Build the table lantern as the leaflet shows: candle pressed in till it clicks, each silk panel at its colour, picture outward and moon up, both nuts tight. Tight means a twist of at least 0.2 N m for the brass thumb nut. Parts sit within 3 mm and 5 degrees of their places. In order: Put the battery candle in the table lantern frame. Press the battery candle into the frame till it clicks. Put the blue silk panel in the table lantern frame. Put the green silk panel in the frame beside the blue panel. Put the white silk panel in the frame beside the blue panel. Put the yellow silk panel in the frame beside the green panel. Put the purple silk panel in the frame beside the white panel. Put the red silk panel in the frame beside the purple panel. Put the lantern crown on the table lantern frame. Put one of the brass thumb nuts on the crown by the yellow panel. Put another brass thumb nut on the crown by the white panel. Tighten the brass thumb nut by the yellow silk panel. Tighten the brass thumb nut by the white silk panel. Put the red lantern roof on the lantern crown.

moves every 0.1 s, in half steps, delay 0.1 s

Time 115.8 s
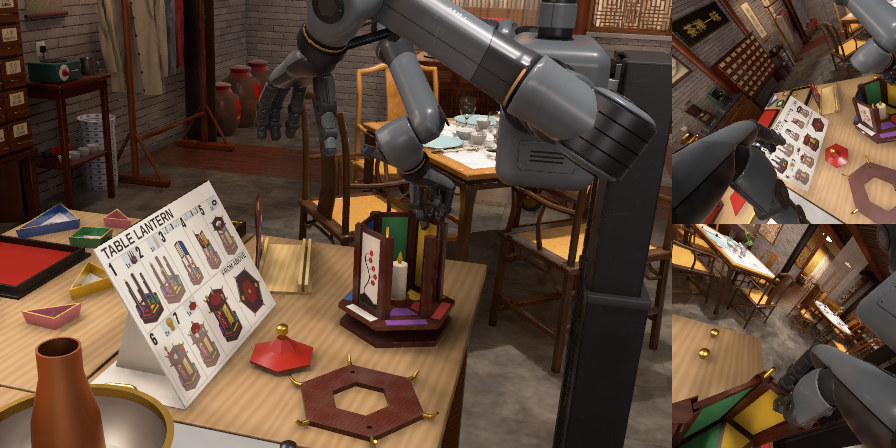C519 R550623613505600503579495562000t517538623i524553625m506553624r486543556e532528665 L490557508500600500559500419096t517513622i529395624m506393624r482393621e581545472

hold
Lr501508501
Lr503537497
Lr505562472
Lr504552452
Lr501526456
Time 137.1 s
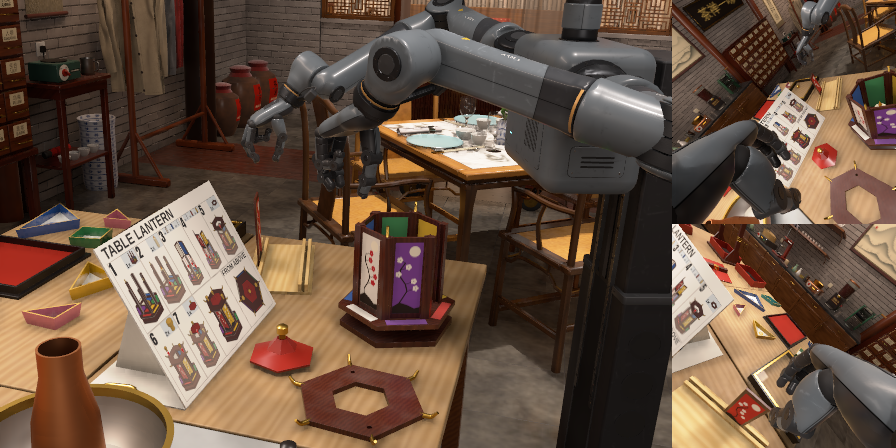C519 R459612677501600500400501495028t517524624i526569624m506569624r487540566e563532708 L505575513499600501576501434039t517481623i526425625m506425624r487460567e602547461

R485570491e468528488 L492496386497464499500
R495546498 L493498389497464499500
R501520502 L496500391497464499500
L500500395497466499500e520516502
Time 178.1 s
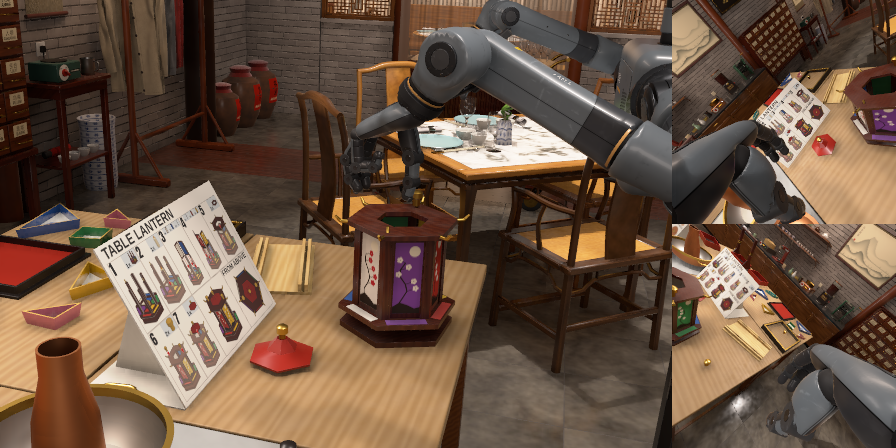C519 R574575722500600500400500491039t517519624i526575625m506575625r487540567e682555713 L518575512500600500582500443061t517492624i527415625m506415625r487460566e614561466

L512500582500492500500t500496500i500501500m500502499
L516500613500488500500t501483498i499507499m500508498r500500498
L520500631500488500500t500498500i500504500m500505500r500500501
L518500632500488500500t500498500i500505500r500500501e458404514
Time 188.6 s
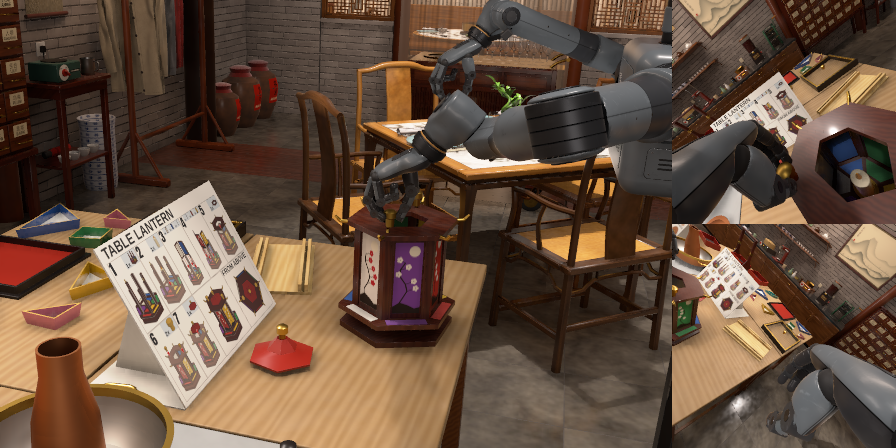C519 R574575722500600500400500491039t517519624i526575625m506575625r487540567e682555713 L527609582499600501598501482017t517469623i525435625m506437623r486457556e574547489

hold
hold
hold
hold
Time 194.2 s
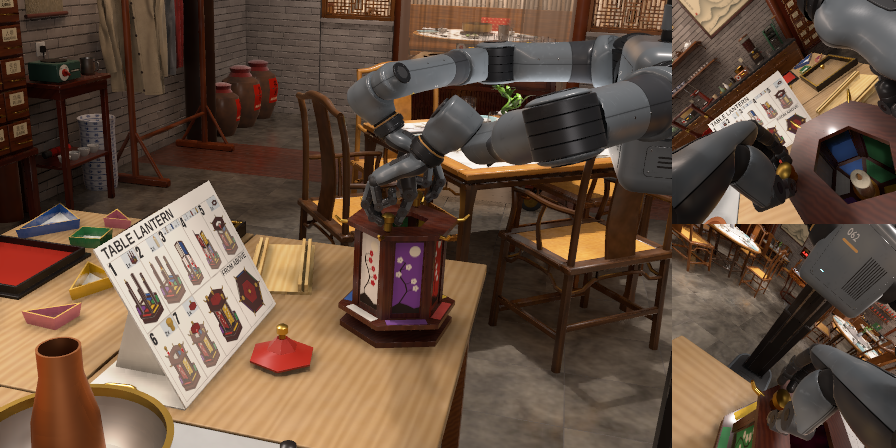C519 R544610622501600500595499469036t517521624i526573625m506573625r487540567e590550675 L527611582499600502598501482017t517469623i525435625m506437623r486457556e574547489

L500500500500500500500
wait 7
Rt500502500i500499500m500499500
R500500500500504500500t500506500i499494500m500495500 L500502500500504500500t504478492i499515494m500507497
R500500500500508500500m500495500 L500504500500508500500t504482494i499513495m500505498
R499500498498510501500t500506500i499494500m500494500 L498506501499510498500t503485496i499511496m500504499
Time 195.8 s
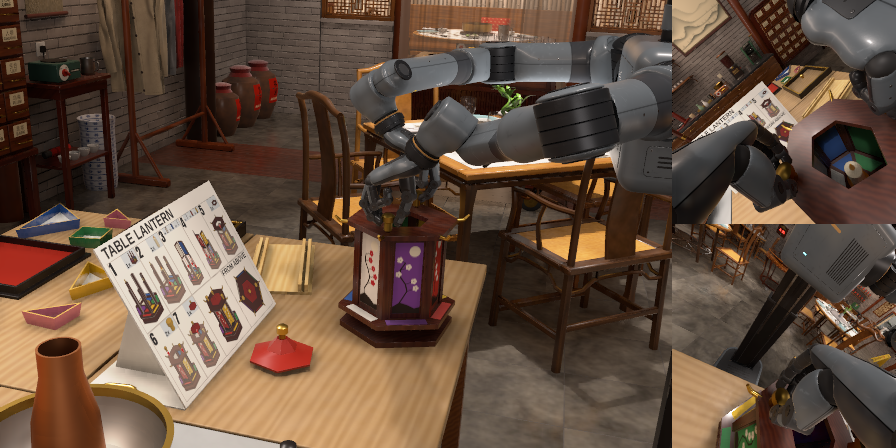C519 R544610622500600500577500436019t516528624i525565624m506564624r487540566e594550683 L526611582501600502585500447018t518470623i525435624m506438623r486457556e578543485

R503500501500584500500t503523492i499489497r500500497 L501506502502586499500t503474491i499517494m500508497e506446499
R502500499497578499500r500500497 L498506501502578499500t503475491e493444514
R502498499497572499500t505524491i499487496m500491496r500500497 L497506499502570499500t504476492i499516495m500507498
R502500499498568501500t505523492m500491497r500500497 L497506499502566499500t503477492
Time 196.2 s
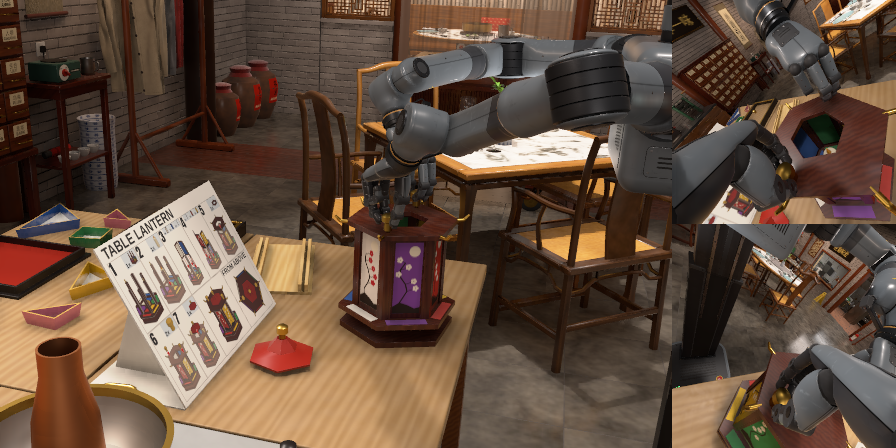C519 R544610622500600500529500404017t515530623i525564624m506563623r487540562e603549695 L526611582502600501542500409017t517470623i525435624m506438623r486457556e577533486

R504500498500568500500t505521493i499488496m500492497r500500497 L499506498502568499500
R502500499500574500500t505520494i499488497e543470538 L500506500500576500500t502479493i499514495m500505498
R502500499500580500500t505518494i499489497m500493497r500501497 L500504500500582500500t502481494i499514496
R502500499500582500500t504517495i499490497m500494498 L500504500502584499500t502482495i499513496m500504499
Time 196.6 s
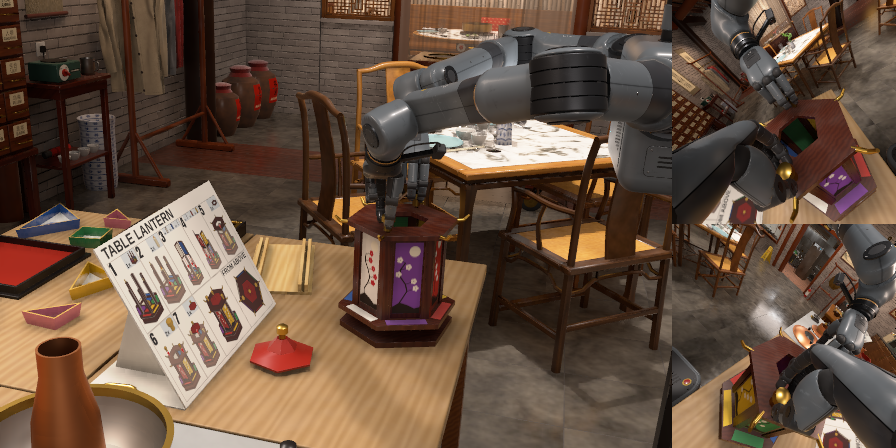C519 R544610622500600500475500403017t516530623i525565625m506563623r487541559e613543703 L526611582501600500489500401017t517470623i525435624m506437624r486457556e571536492

R504500498500580500500t503515495i499491497m500495498e534486522 L500504500501582497500t502483495m500504498e461530550
R505500496500578500500t503514496r500501499 L500504500499580498500t502484495i499513496
R505500496499584503500 L498504501500588500500t502485495i499512496m500504498
R505498496499594503500t504516495i499490497m500494498r500501499e517606504 L500504500500596500500i499513496e459522577
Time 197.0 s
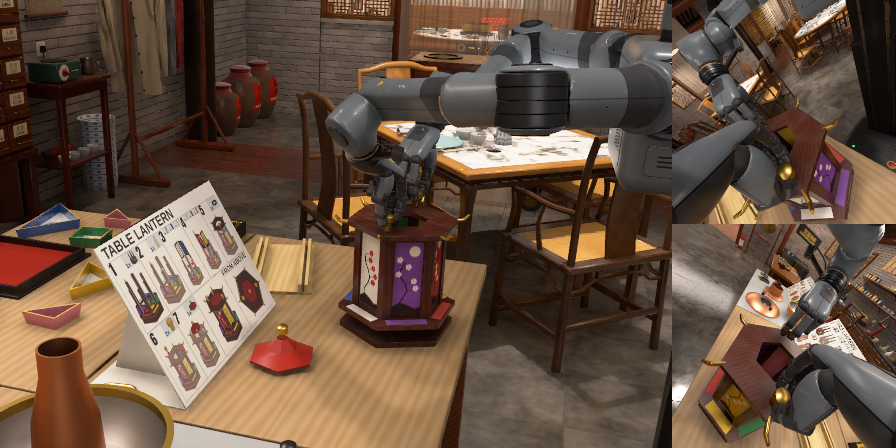C519 R544610622500600500424501435018t516530623i525565624m506563624r487542557e618544706 L526611583502600499433501426017t518469623i525434624m506437623r486457556e563542503

R502498495501602502500t504517495 L499504498500602500500t502483495i499514496m500505499
R501498497500606500500 L499504498500604500500t502480494i499515495m500507498
R500498496501606502500t504517495i499489497m500493497 L499504498500606500500t502479493i499516495m500507497e476508585
R499496494501602502500e439532444 L499504498498604501500t502480494m500507497
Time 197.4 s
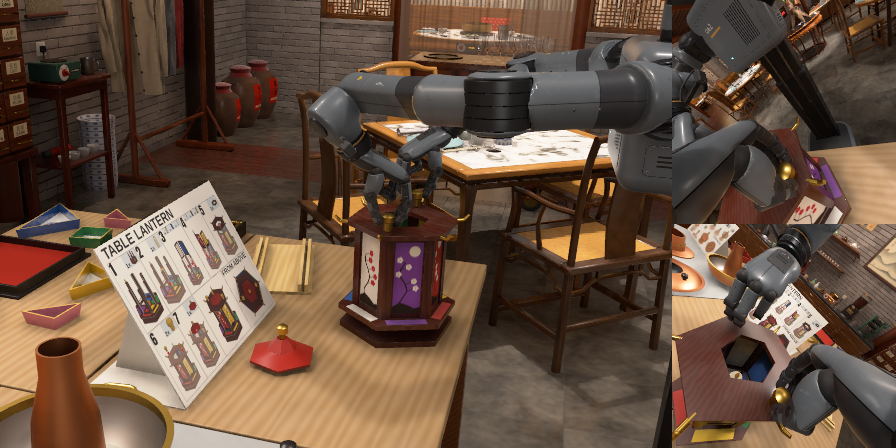C519 R544610622500600499400500505017t517530623i525565624m506563624r486543556e614562701 L526611583501600499400501492017t517469623i525434624m506437624r486457556e556545520

R500496496503570501500 L499504498498572501500t502482494i499515495
R500496496503530501500e475502478
Lt502483495i499514496m500506498
hold
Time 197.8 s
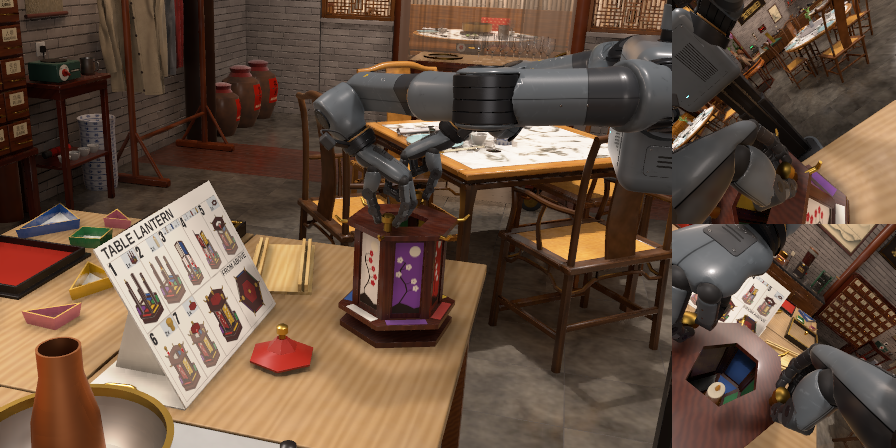C519 R544610622500600500407500536017t517530623i525565625m506563624r486543556e608564696 L526611583500600498403501523017t517469623i525435624m506437624r486457556e555545526

R499500498500500500500 L499500498500500500500
hold
hold
hold
L499500498
R499500498
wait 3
R499498498500496500500t502509498i499494499m500497499 L498502496503496501500t501491498i499508498m500503499
R498496496502484499500t500501500i500499500m500499500 L498504494504486500500t500499500i500501500m500501500
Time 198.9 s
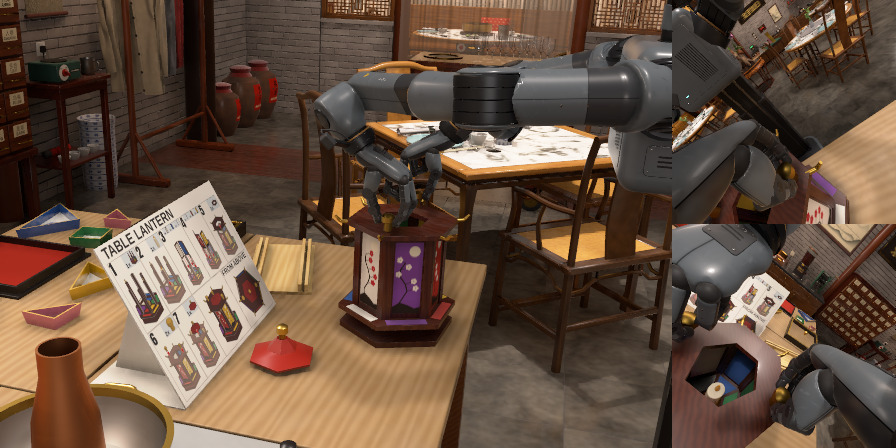C519 R544610622500600500407500536017t517530623i525565625m506563623r486543556e608564696 L526611583500600498403500523018t517469623i525435625m506437624r486457556e555545525

R498498496502450499500t500499500i500501500m500501500 L498506494503452501500t500501500i500499500m500499500
R499500498500414500500t500499500i500501500m500502500 L500506496500414500500t501501500i500498500m500499500
R502500499500398500500t500499500i500502500m500502500e557456551 L501502497500396500500t501502500i500498500m500498500e520490426
R503500501498394501500t500498500i500503500m500502500 L502498499500394500500t500503500i500497500m500498500
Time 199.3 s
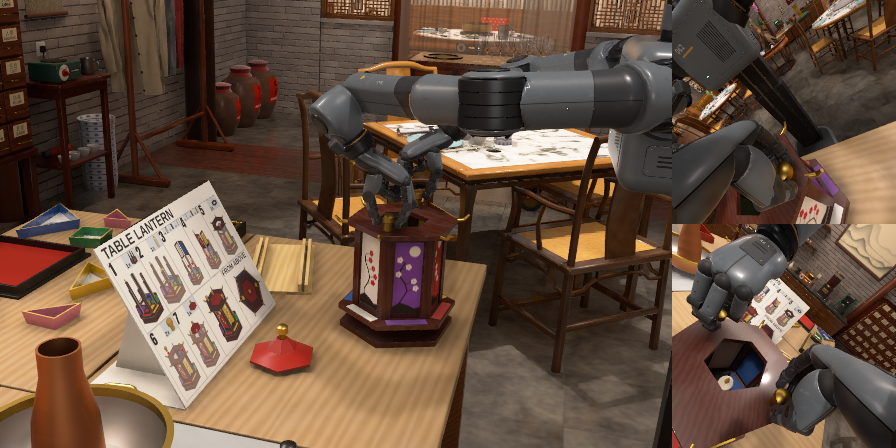C519 R544610622500600501400500492022t518527624i525566625m506565624r486543556e616558704 L526612582500600499402500479021t517471623i525433625m506434624r486457556e558545515

R501500502497398499500t500497500m500503500 L502498499500398500500t500503500m500497500
R501500502497404499500m500502499e499418507 L502500499502402499500e540480422
R499500503497412499500r500500501 L502498499502412499500t500502500r500501504
R495498504500422500500m500501500r500499504 L502498499502420499500r500502506
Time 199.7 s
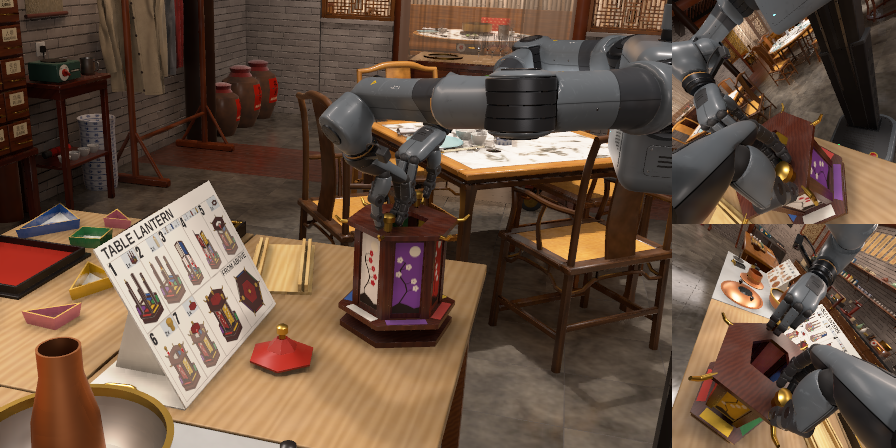C519 R544610622500600501432500427027t518525624i526569625m506568623r486543556e618544706 L526612582499600499441499419027t517474624i526430625m506431624r486457557e566540499

R498500501500424500500t499500500m500501501r500499505e470478480 L502500499502422499500r500502507e538470451
R498498501499424498500r500499505 L501500502500422500500m500499500r500501505
R500498500499424498500r500499505 L501500502501424502500r500500504e532462469
R502500499499424498500r500499505 L501500502501424502500
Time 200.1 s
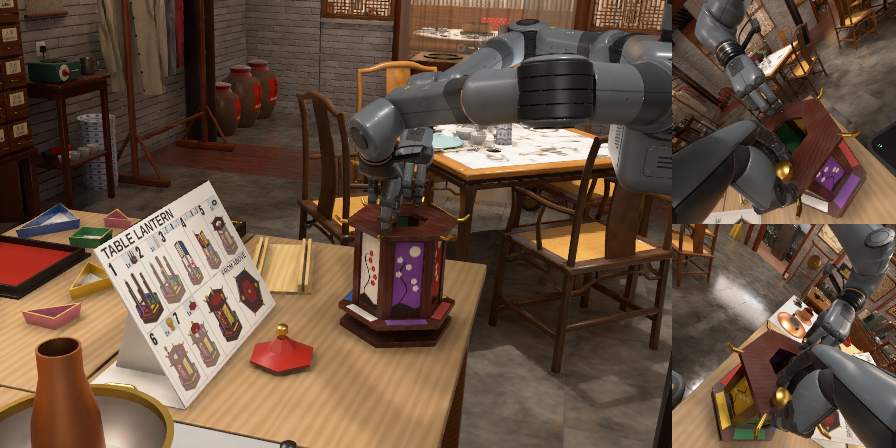C519 R544610622499600500482500402028t517524624i526569625m506569624r487541562e611543701 L526612582500600498495498400029t516475623i526430625m506431624r487460564e573534491

R502500499499428498500 L503498501501428502500
R500500500499434498500 L503500503502434499500
R500500500501434497500t500499500r500500501 L503500503502436499500e516526478
R500500500502428499500e451508447 L503500503500428500500e512556477
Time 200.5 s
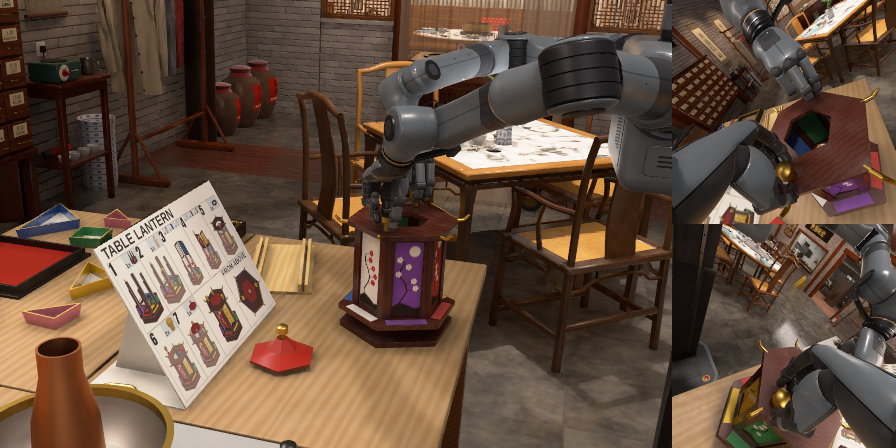C519 R544610622499600499533499406028t517524624i526569625m506569624r487540566e602549693 L526612582501600499545498410029t516475623i526430625m506430624r487459566e577533487

R497500499502418499500 L500500500501418502500e506566484
R499500498502410499500 L498498501501408502500
R500500500502402499500 L498500501499402503500
R501500502502416499500e464500437 L499498503499416503500
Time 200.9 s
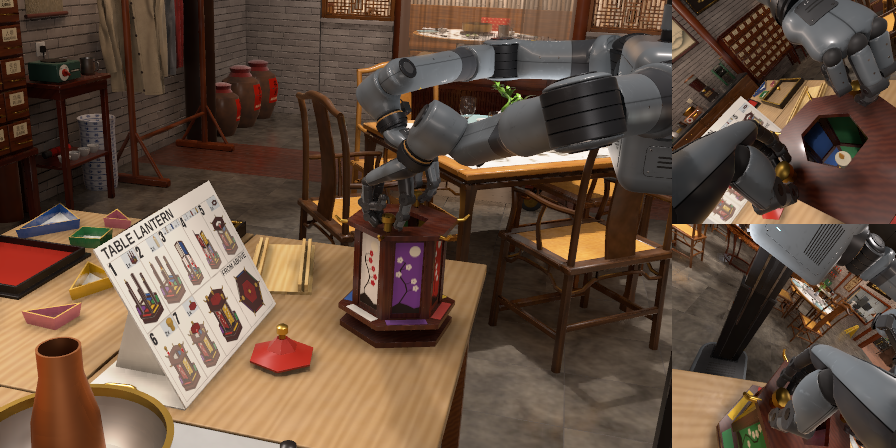C519 R544610622500600499582499443029t517524624i526569625m506569624r487540567e592550680 L526612582501600500589499454029t516475623i526430625m506430624r487459566e575545487

R501500502502454499500 L499498503499454503500
L501500502
hold
hold
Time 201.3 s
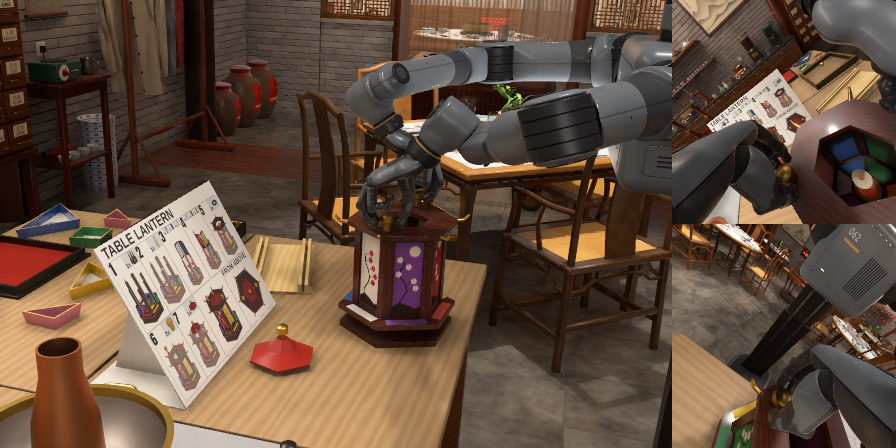C519 R544610622500600499595499469029t517524624i526569625m506569624r487540567e590550675 L526612583500600500598500482029t516476624i526430625m506430624r487459566e573548490

hold
R500500500502504499500t500503500i500497500m500499501 L500500500499504498500t500498500i500503500m500502500
R500500500500508500500t500506500i499494500m500496501 L500500500499508498500t500495500i499506500m500505500
R500500500500510500500m500495500 L500500500500510500500
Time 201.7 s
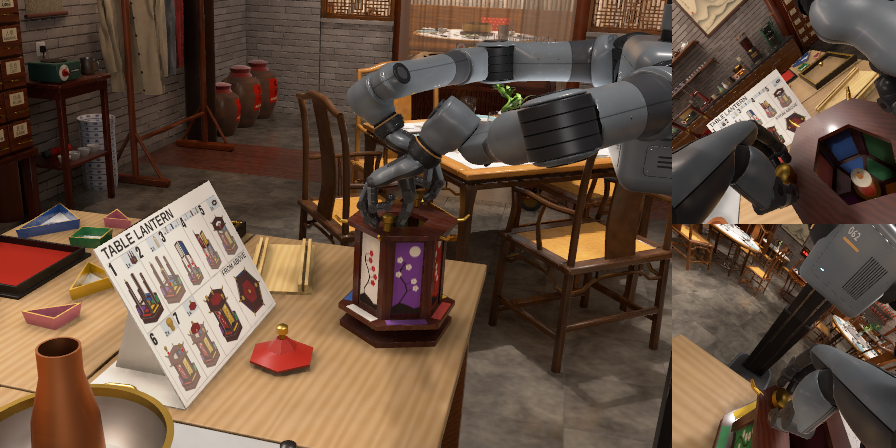C519 R544610622501600500595499467026t517525624i525568625m506569625r487540567e590550676 L526612583501600500598499480027t516475624i525432625m506431625r487459566e573547490

R500500500500518500500t500504499i500497499m500497499 L502500499500518500500t501500500i500502500m500502500
R500500500500550500500t502514496i499493497m500494497r500500498e520494537 L502500499502550499500t501492498i500504499m500502499
R500500500500582500500t503524492i499488496m500490496r500500497 L500500500502582499500t502481494i499508497m500507497r500500497
R503498501500592500500t504525491i499487496m500491496r500500497 L500498500503592501500t503473490i499513495m500511495
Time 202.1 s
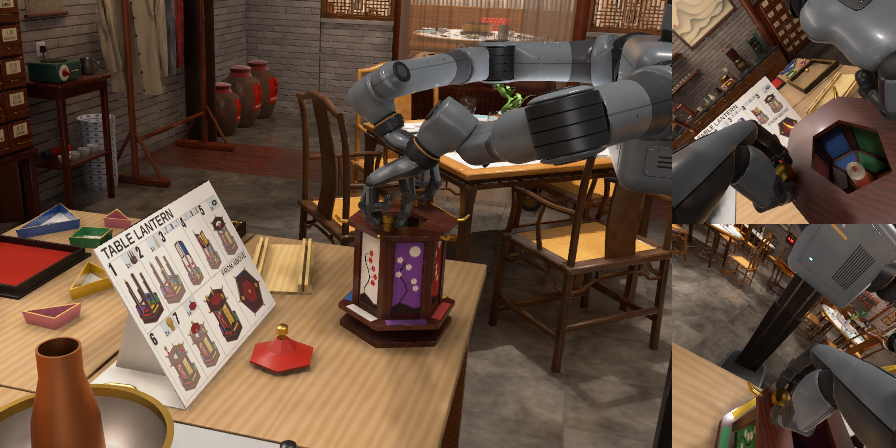C519 R543610622500600500582500443018t516529623i525565624m506563623r487540565e594549683 L526612583501600499589499454019t517471623i525437625m506436624r487459566e577544485

R503498501498590501500t504525491i499486496r500500497 L500496500503590501500t502476491r500500497e508446499
R503498501498582501500i499487496r500500497 L498492501503582501500t502477492i499513496m500507497r500500497e495434513
R503498501498574501500t504522492m500493497r500500497 L494490501503574501500t501480493m500506498e487448521
R504498498500570500500t504520493i499488496m500494497r500500497 L494490502503568501500t501482493i499512496m500505498r500500497
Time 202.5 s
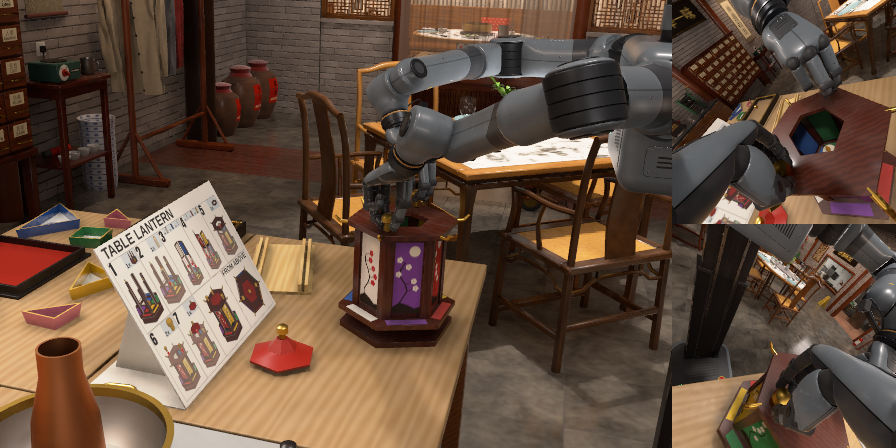C519 R543610622500600500532500405017t515530623i525565625m506562623r487541561e604548696 L527613582501600499544499410010t518466622i525438624m506441622r487459562e577533487

R504498498500570500500t504517495i499490497m500495498e544474540 L496490502501570502500t501488496i499507498m500502500
R502498499500574500500t504516495r500501497 L496490502501576502500t500492498i500505499m500501500r500499497
R503500501501578502500i499491497m500496498e538452527 L497490503502580499500t500496499i500504499m500499500
R503500501501578502500t504516495 L500490504502580499500t499499500i500503499m500498500r500499498
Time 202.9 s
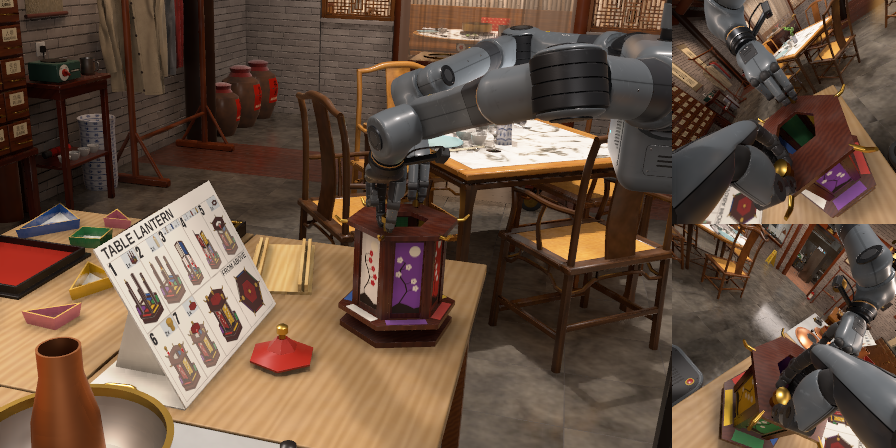C519 R544610622501600500479500402017t516530623i525565624m506563623r487541558e613540703 L526613582500600499492499400012t518466622i525437625m506440623r487459558e571536492

R504498498501574502500t504517495i499490497m500495498r500501499 L500490504502576499500t499501500i500502499m500498500r500499499
R506498498498572501500t504520493i499488496m500493497e528524519 L499492503502576499500t499501500r500500501
R505498496498580501500t504522492i499487496m500492497 L499492503500582500500t499499499i500504499
R503496497501590502500t505523492i499486496m500491497r500501500 L501492502500590500500t500495498i500506498m500502499
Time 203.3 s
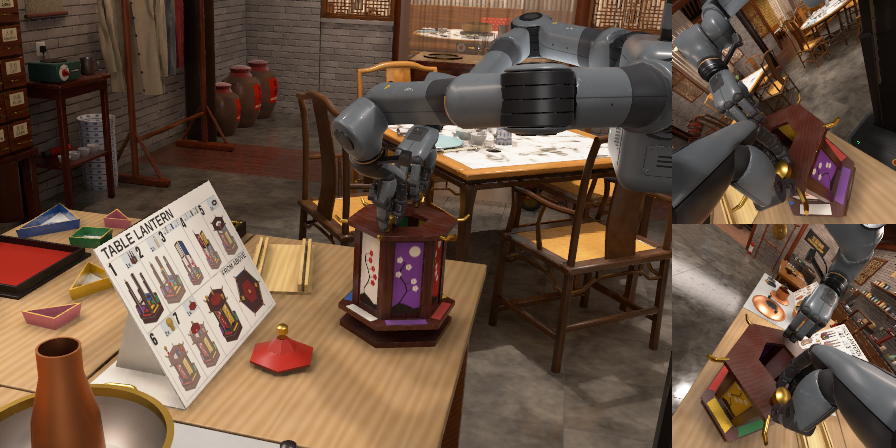C519 R544610623501600500430501429017t516530623i525565624m506563623r486542557e618543706 L526613582499600500440500420016t517469623i525436625m506437624r487458558e564542502

R503496497502598504500t505523492i499485496e496602491 L501494502500598500500t501489497i499509498m500505498e462514578
R501496497502604504500 L500494500500604500500t501484495i499511496m500507497r500499499
R501496497501606502500t505522493i499487496m500492497 L500494500500604500500t502482494i499512496m500508497
R501496497503604501500t504519494i499488496m500493497e436538443 L502494499500604500500t502484495m500507497e479502572
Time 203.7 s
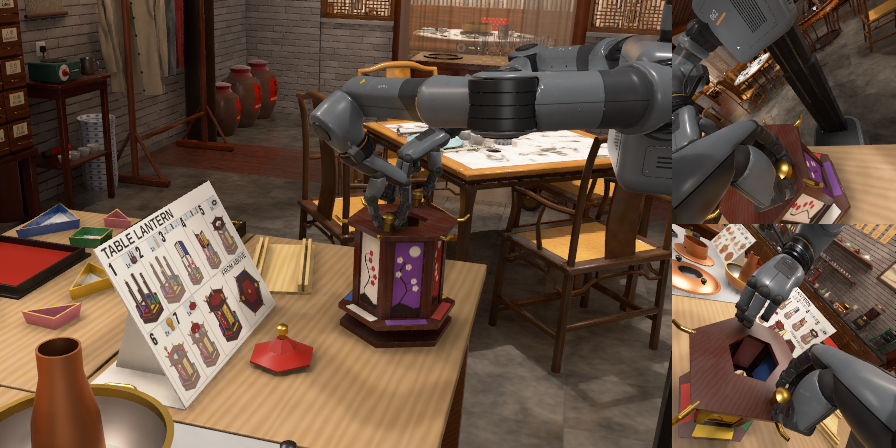C519 R544610623500600500400500494017t516530623i525565625m506562623r486543557e613560702 L526613583499600501402499481014t516468622i525437624m506438623r487458558e557546518

R501496497503574501500t503517495i499490497m500495498 L502492499498576501500i499511497r500500499
R501496497503532501500t503515496m500496499 L502492499497534499500t502486496m500506498
R501494497503508501500t503514497i499491498m500497499 Lt502487496i499510497
Rt503513497i499492498 Lt502488497i499508498m500505498
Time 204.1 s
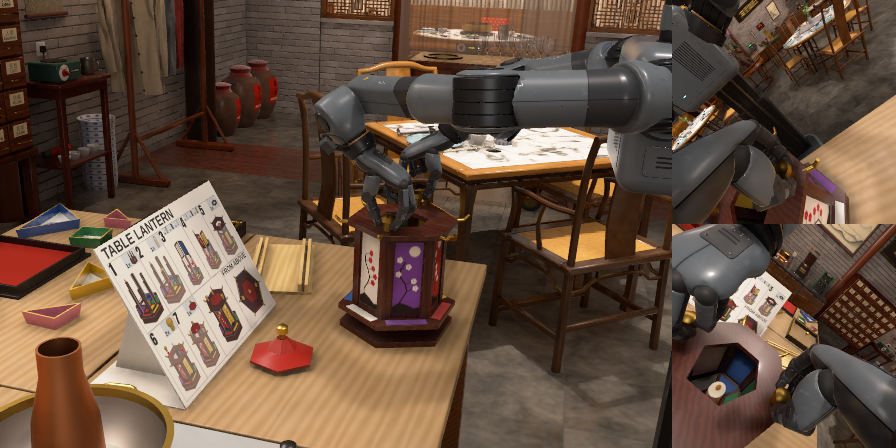C519 R544610622500600500407500536018t516529623i525565625m506563624r486543557e607563696 L526613583500600500403500524013t516468622i525437625m506439623r486457557e555546525

Rt503510497i499493498m500498499 Lt502491498i499507498m500503499
R501496497500496500500t501505499i500497499m500499500 L503494497500496500500t501496499i500503499m500501499
R501498497500492500500t500500499i500501500m500500499 L503494497500490500500t500500499i500500499m500499500
R501498497500462500500t500499500m500501500 L503494497500462500500t500501500i500499500
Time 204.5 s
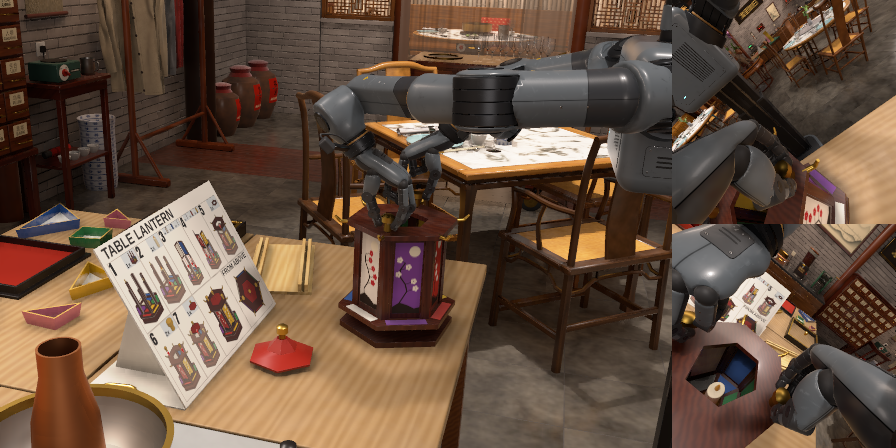C519 R544610622500600500406500534019t516528624i525565625m506563624r486543557e608563696 L526612583500600500402500522015t516469623i525436625m506439624r486457557e555545524

R501498497500424500500t500499500i500502500m500502500 L503496497500424500500t500501500i500499500m500498500
R504500498500400500500t500499500i500503500m500502500e557460551 L503496497500400500500t501501500i500498500m500499499e519490433
R504502500500394500500t500497500i500504500m500504500 L502498499500394500500t501503500i500497500m500498499
R503500501498398501500m500504500 L502498499500398500500t501504500i500496500m500496500r500501504
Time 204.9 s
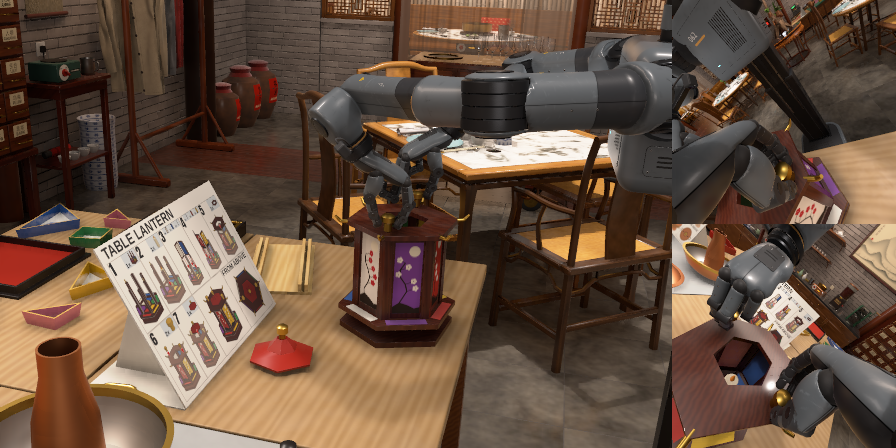C519 R544610622500600501402500478024t516526624i525568625m506566624r486543557e617555705 L526612582499600499406499466021t516472623i525434625m506434624r486457557e559544512

R501500502497402499500e510430513 L502500499502402499500t500504500m500496500r500502506e539480420
R501502502497408499500m500501500r500498504 L502500499502408499500r500502507
R498500505497418499500r500498506 L502502499502416499500r500501505
R500500504499424498500t501500500r500498507e470456480 L503502501502420499500r500500504e522490464
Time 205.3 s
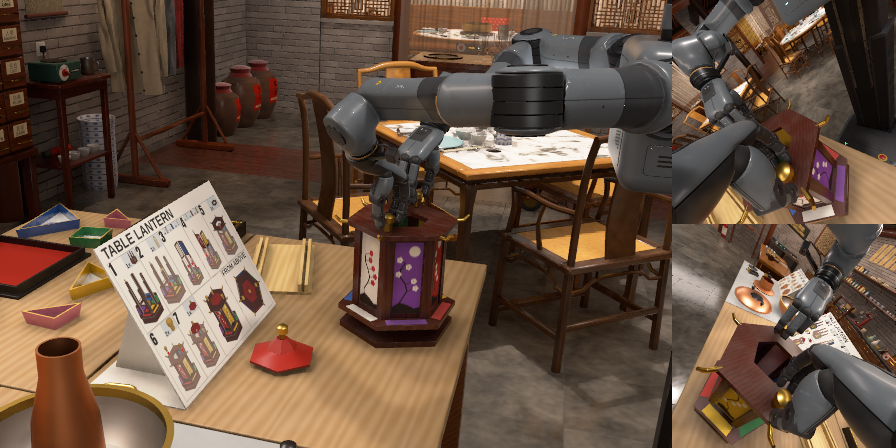C519 R544610622499600501440500420029t516524624i526570625m506569624r487542559e617544706 L526612582500600499450499414029t516476623i526431625m506430624r487460564e567540497

R501498502500424500500r500499505 L503502501500422500500t500500501m500500501e536464458
R500498500500424500500r500499504 L502502499500424500500
R502500499498424496500r500500502 L503500501501424502500e530460474
R502500499498426496500 L503500501501428502500
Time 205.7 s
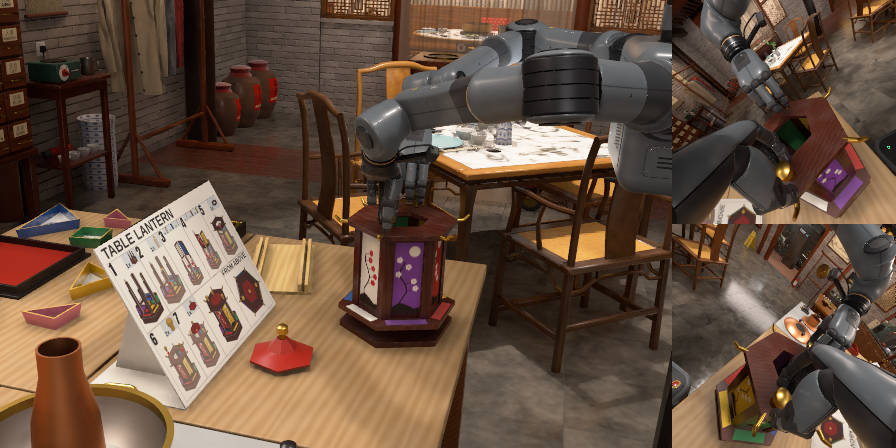C519 R544610622499600500491500400029t517524624i526570625m506569624r487540566e609544700 L526612582500600498504498400029t516476624i526431625m506430625r487459566e574532490

R500500500499430498500r500500501 L503500503503432501500
R500500500501434497500 L503502503502436499500e516522478
R500502500501430497500 L503502503500432500500e512552477
R500502500502418499500 L500502500500418500500e506566484
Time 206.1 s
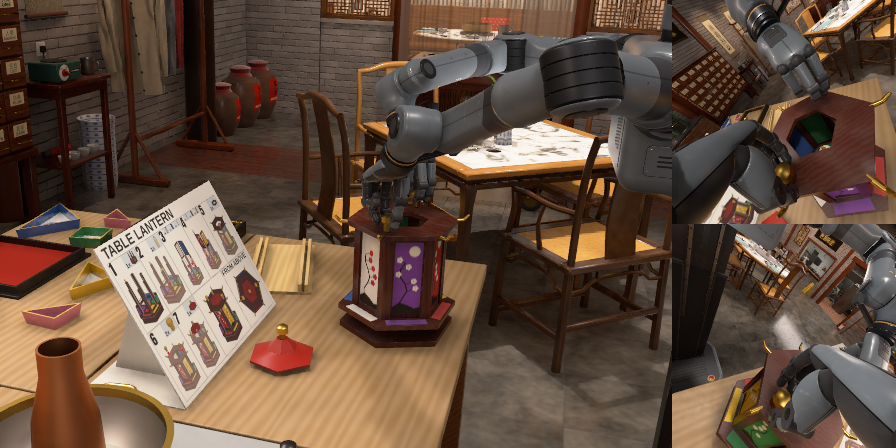C519 R544610622500600499541500409029t517524624i526570625m506569624r487540567e600548692 L526612583501600499552499415029t516476624i526431625m506430625r487459567e577536486

R500500500502408499500 L500500500501408502500
R500498500502400499500e450502424 L499500503499400503500
R500500500502410499500 L499498503499408503500
R498500501502446499500 L501500502499446503500
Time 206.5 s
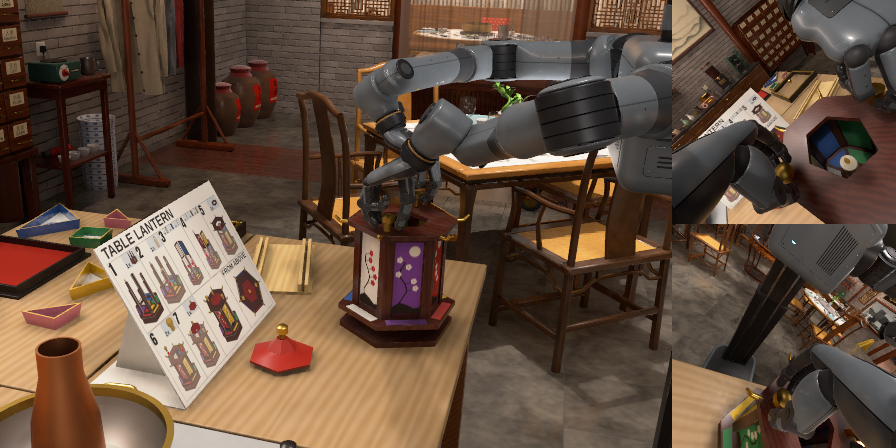C519 R544610622500600499589500455029t517524624i526570625m506569624r487540567e591549677 L526612583501600500594499467029t516476624i526431625m506430625r487459567e573546489

hold
hold
hold
hold
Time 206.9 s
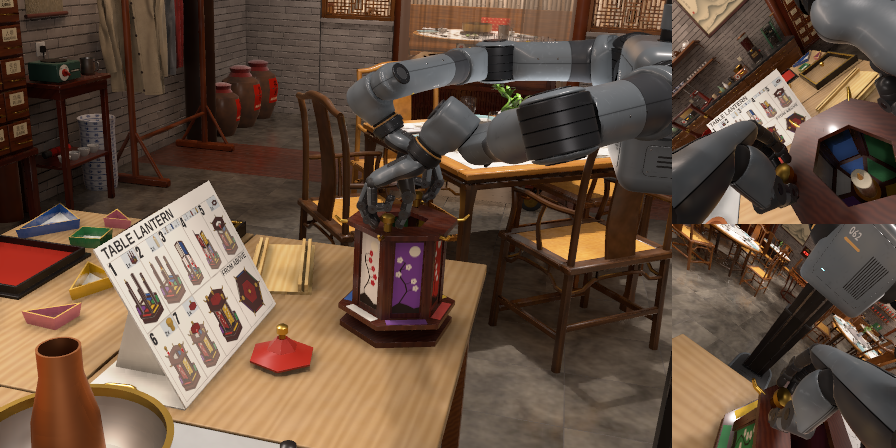C519 R544610622500600500595500469029t517524624i526570625m506569624r487540567e590550675 L526612583500600500598500481029t516476624i526431625m506430625r487459567e572547490

hold
R502500499
hold
hold
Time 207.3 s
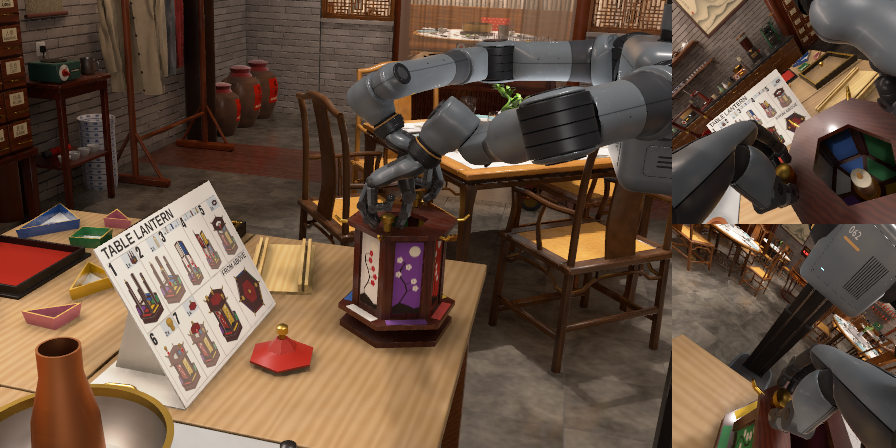C519 R544610622500600500595500469029t517524624i526570625m506569624r487540567e590550675 L526612583500600500598500481029t516476624i526431625m506430625r487459567e572547490

R503500501500504500500t500501500i500498500 L501498502500504500500t501498500i500501500m500502500
R500500500500508500500t500505500i499494500m500496501 L500500500500508500500t501494500i500505500m500506500
R500500500500510500500t500505500i499494500 L500500500500510500500t500494500
R500500500500516500500t500505500m500495500 L500500500502516499500t500498500i500501500m500501500
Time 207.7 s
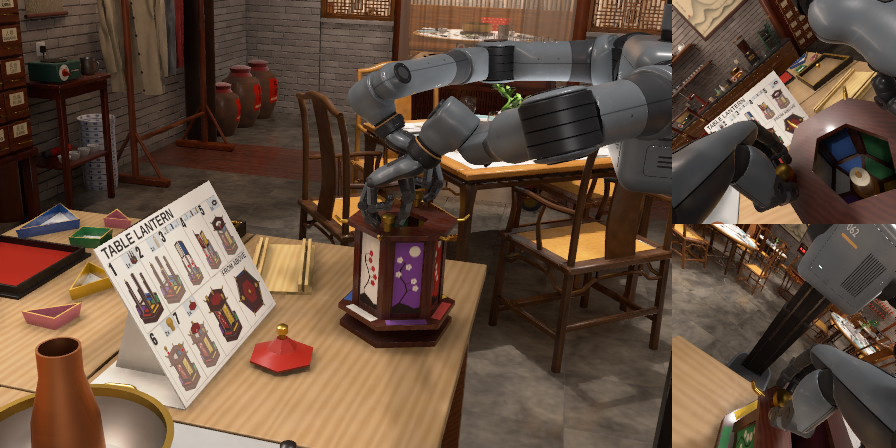C519 R544610622500600500593500464022t517527624i525565625m506566625r487540567e590550676 L526612583500600500597500476022t517473624i525434625m506435625r487459567e573547490

R502500499500550500500t500503499i500498499m500499499e520494537 L500500500502548499500t501492497i500502499m500502498r500500499
R502500499500584500500t501512497i500494498m500496498r500500498 L502500499500584500500t501485495i500505498m500505497r500500497
R503500501498594501500t502520494i499490497m500493497r500500497 L501498497500594500500t501481494i499507498m500507497
R503500501498588501500t503524492i499488496m500491496r500500497e551490567 L497496499502588499500t502476491i499510497m500509496r500500497e509450496
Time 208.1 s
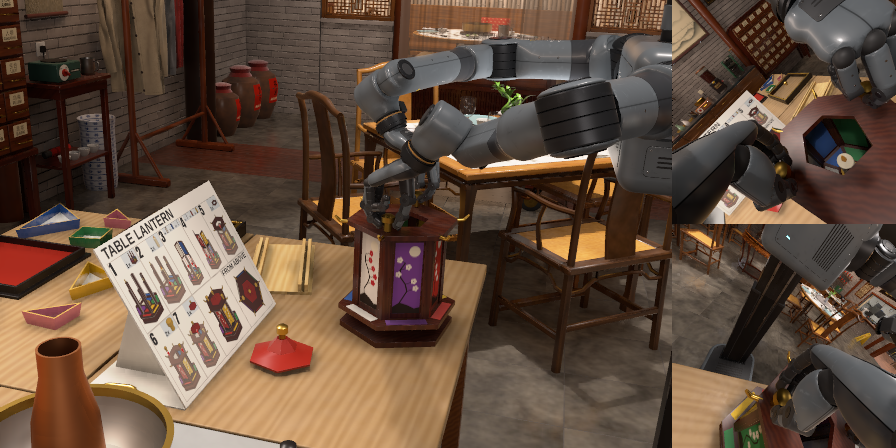C519 R544610622500600500565501424018t516529623i525563624m506564624r487540565e597549687 L527613583501600499574499432014t518467622i525437624m506438623r487459564e578542485

R502498499497582499500t504523492r500500497 L496494500502582499500t502475489i499511496m500511495r500500497e495440513
R502498499497574499500t505523492i499488496m500490496r500500497 L494492501503574501500t502477491i499511497r500500497
R504498498498570501500t505522493m500491497r500500497 L494490501503568501500t501479492i499510497m500509497r500500497
R504498498501570502500t505520494i499489497r500500497 L496490502503570501500t501482493i499508497m500508497r500500497
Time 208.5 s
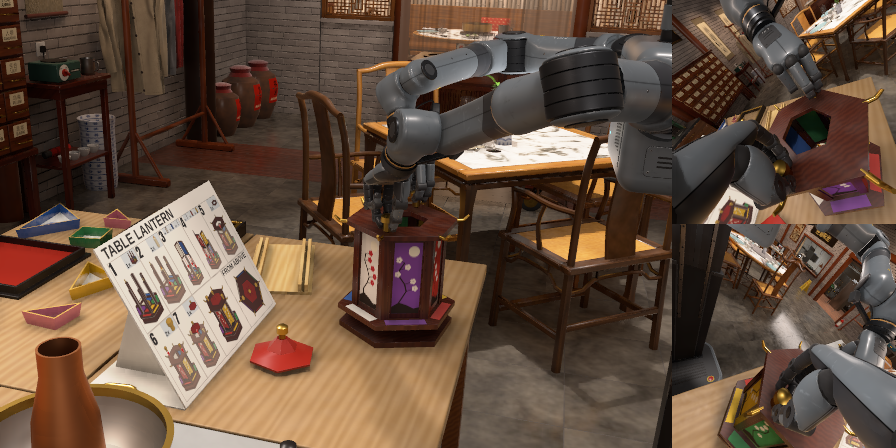C519 R544610622500600500513500401017t515529623i525563624m506564624r487540561e606546698 L527613582501600499527498404010t518465622i525438624m506439623r487459560e576533488

R503500501500576500500t504519494m500492497r500500497e543464534 L497492503503576501500t500486495i500506498m500506498
R503500501500580500500t504516495i499491497m500493497e537446525 L497490503502580499500t499491497i500504499m500504499r500499498
R503500501501578502500t504514496i499492498m500494498r500501498 L500490504502580499500t499494498i500502499m500502499r500499498
R504500500501572502500t503513497e529482516 L500490504502576499500t499496499i500502499m500502499e463524545
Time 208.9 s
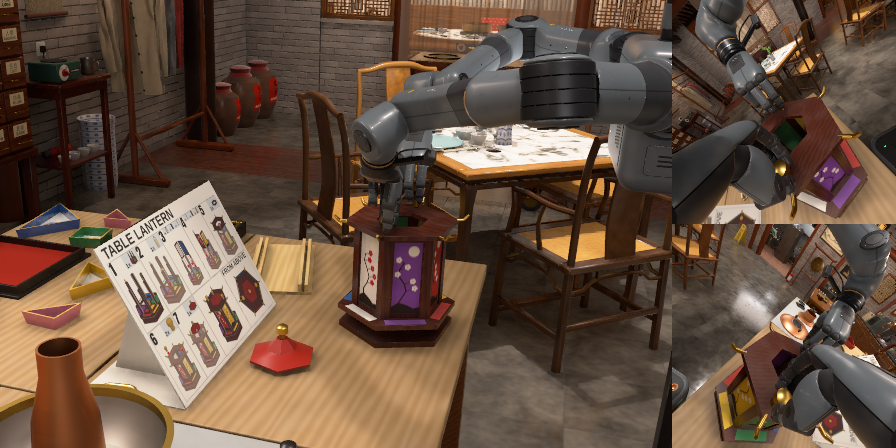C519 R544610622500600501458501409018t517529623i525563625m506564624r487540558e614537704 L526613582500600499471499404012t518466622i525437624m506438623r487459557e569538494

R506500498498572501500r500501499e526532519 L500490504502576499500t499497499r500499499e464516553
R506500498498580501500m500495498r500501499 L502490506500582500500t499495499i500503499
R504498498499590503500t503512497i499494498m500496499r500501499 L502490506500590500500t499492498i500505499m500504498
R504498498501598502500t503510497m500497499r500501499e496604491 L502492504500598500500t500491497
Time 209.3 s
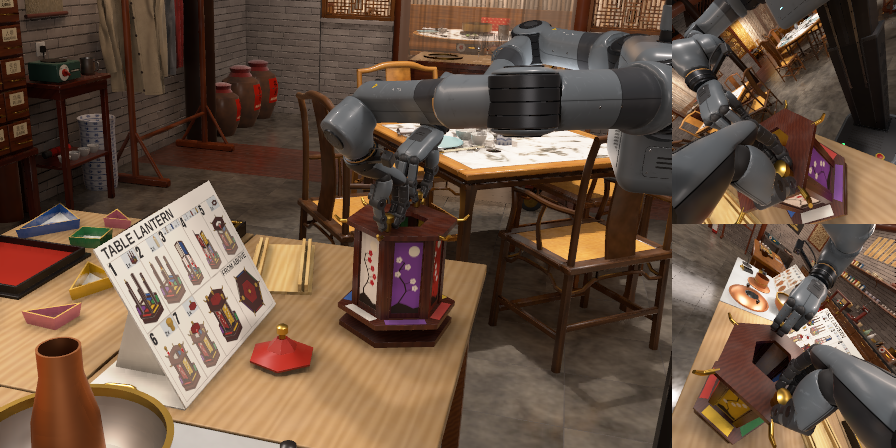C519 R544610622501600500414501448018t516529624i525563625m506564624r487542557e618545706 L526613582499600500422499438013t518467623i525437624m506438624r486458556e562543506

R501498497501604502500t503509498 L502492504500604500500i500504499
R502498499501606502500e453564457 L503492503500606500500t500492498i500504499m500505499e472506582
R502498499501604502500t503511497i499493498m500495498 L503492503500606500500t500493498e480498574
R502496499503576501500t502513497i499492498m500494498 L505490502500576500500m500503499
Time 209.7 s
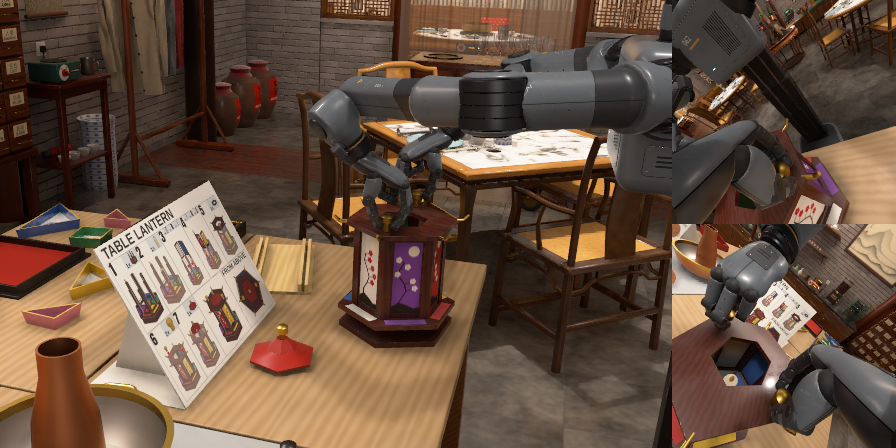C519 R544610622500600499402501522018t517529623i525564625m506564624r486542556e610561699 L525613582499600501400499509012t518467623i525438624m506439624r486458556e556545522

R502496499503534501500t502514496 L505490502497534499500t500494499i500502500
R502496499503508501500 Lt499496499i500501500m500501499
Rt503513497 Lt499497499r500500501
Rt502511497i499493498m500496498 Lt499498500i500501500m500501500
